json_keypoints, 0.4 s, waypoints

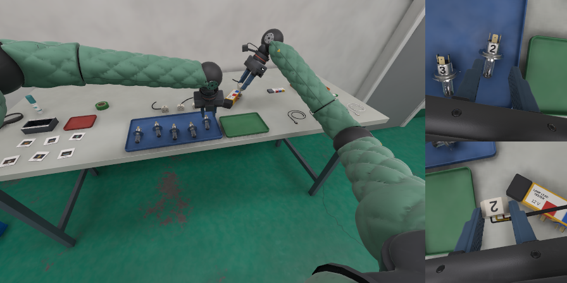R 872 -369 142, 4 51 -86, 100 0 4, 34. L 764 -175 80, 35 -6 -93, -16 -99 1, 36. Camera 144 -26 502, 71 -19 -67, -26 -97 0
{"right": {"points": [867.5, -430.2, 244.7, 844.7, -368.8, 140.6, 898.9, -368.9, 142.7]}, "left": {"points": [722.0, -167.6, 192.1, 759.6, -202.8, 80.2, 768.6, -147.8, 79.8]}}

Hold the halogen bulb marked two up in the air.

{"right": {"points": [868.5, -424.9, 247.4, 846.4, -365.8, 143.0, 890.7, -363.1, 144.6]}, "left": {"points": [716.8, -163.0, 181.4, 752.9, -196.0, 68.3, 760.0, -140.7, 68.2]}}
